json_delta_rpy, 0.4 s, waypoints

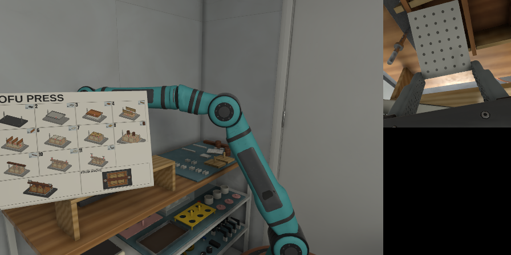R 622 539 168, -36 10 -93, 4 -99 -12, 68. Base. Camera -340 890 489, 73 -65 -22, -66 -75 1

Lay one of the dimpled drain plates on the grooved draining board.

{"arm": {"position": {"x": -1.8, "y": -3.1, "z": -14.4}, "rotation": {"roll": -0.3, "pitch": -1.0, "yaw": 0.0}, "grip": 0.53}}
